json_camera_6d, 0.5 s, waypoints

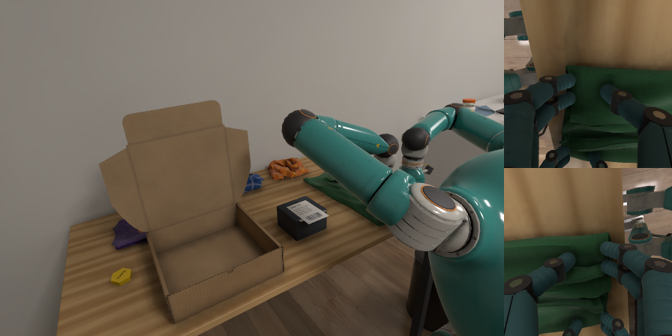R 519 127 963, 9 92 39, 34 34 -88, 28, tips 0 -23 146, 12 22 146, -12 22 146. L 410 151 930, 9 92 39, -40 -32 86, 28, tips 0 23 146, 12 -22 147, -12 -22 147. Base. Camera 1362, -9 -92 -39
{"right": {"position": [0.519, 0.127, 0.963], "rotation": [0.935, -0.214, 0.283, 0.342, 0.336, -0.878], "gripper": 0.028, "thumb": [0.000, -0.023, 0.146], "index": [0.012, 0.022, 0.146], "middle": [-0.012, 0.022, 0.146]}, "left": {"position": [0.410, 0.151, 0.930], "rotation": [-0.913, 0.227, -0.338, -0.398, -0.323, 0.859], "gripper": 0.028, "thumb": [0.000, 0.023, 0.146], "index": [0.012, -0.022, 0.147], "middle": [-0.012, -0.022, 0.147]}, "base": [0.000, 0.000, 0.000]}

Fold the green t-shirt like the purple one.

{"right": {"position": [0.520, 0.134, 0.966], "rotation": [0.937, -0.211, 0.278, 0.338, 0.349, -0.874], "gripper": 0.026, "thumb": [0.000, -0.021, 0.146], "index": [0.012, 0.020, 0.147], "middle": [-0.012, 0.020, 0.147]}, "left": {"position": [0.411, 0.158, 0.933], "rotation": [-0.914, 0.227, -0.337, -0.397, -0.324, 0.858], "gripper": 0.028, "thumb": [0.000, 0.021, 0.145], "index": [0.012, -0.020, 0.146], "middle": [-0.012, -0.020, 0.147]}, "base": [0.000, 0.000, 0.000]}
